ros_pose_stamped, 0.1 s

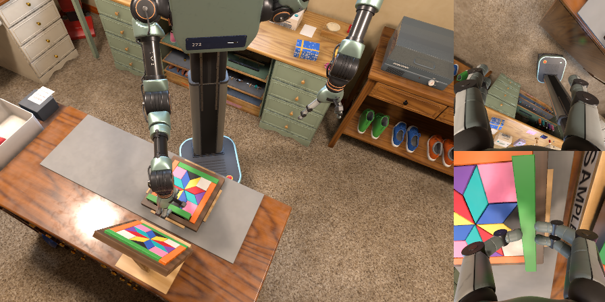R 596 -240 958, -1 0 -100, 82 -57 -1, 17, tips 0 -19 130, 12 15 131, -12 15 131. L 411 362 1226, 0 0 -100, 0 -100 0, 126, tips 0 75 145, 12 -74 147, -12 -74 147. Base. Camera 1063 -149 2084, -52 13 -84, 16 99 6
right_pose: {position: {x: 0.5960, y: -0.2403, z: 0.9579}, orientation: {x: -0.887, y: -0.461, z: 0.003, w: 0.003}}
right_gripper: {position: 0.0171}
right_thumb: {thumb_x: 0.0000, thumb_y: -0.0189, thumb_z: 0.1297}
right_index: {index_x: 0.0115, index_y: 0.0153, index_z: 0.1308}
right_middle: {middle_x: -0.0115, middle_y: 0.0153, middle_z: 0.1310}
left_pose: {position: {x: 0.4114, y: 0.3624, z: 1.2259}, orientation: {x: 1.000, y: 0.000, z: -0.001, w: 0.000}}
left_gripper: {position: 0.1261}
left_thumb: {thumb_x: 0.0000, thumb_y: 0.0751, thumb_z: 0.1454}
left_index: {index_x: 0.0115, index_y: -0.0741, index_z: 0.1465}
left_middle: {middle_x: -0.0115, middle_y: -0.0741, middle_z: 0.1465}
base: {forward: 0.0000, left: 0.0000, turn_left: 0.000}

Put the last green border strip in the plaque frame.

right_pose: {position: {x: 0.5959, y: -0.2404, z: 0.9579}, orientation: {x: -0.887, y: -0.461, z: 0.002, w: 0.002}}
right_gripper: {position: 0.0025}
right_thumb: {thumb_x: 0.0000, thumb_y: -0.0155, thumb_z: 0.1282}
right_index: {index_x: 0.0115, index_y: 0.0116, index_z: 0.1292}
right_middle: {middle_x: -0.0115, middle_y: 0.0116, middle_z: 0.1294}
left_pose: {position: {x: 0.4120, y: 0.3629, z: 1.2255}, orientation: {x: 1.000, y: 0.000, z: -0.001, w: 0.000}}
base: {forward: 0.0001, left: 0.0001, turn_left: 0.000}
